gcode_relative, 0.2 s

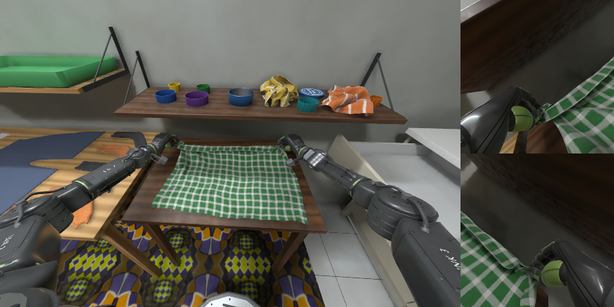R 780 -134 858, 61 32 -72, 64 34 69, 0, tips 17 43 124, 22 56 125, 6 52 126, -13 49 122, -28 50 109. L 685 409 860, 65 -11 -75, -74 11 -66, 0, tips 21 -57 119, 20 -71 125, 4 -43 122, -13 -54 121, -28 -56 109. Base. Head 10 40. Camera 108 16 1341, 75 13 -65, 17 -98 0

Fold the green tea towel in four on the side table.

T1 G91 G1 X-9.0 Y-0.9 Z2.7 A-0.2 B0.8 C0.0 S0.0
T2 G91 G1 X-5.5 Y-1.1 Z4.4 A0.3 B0.4 C0.0 S0.0
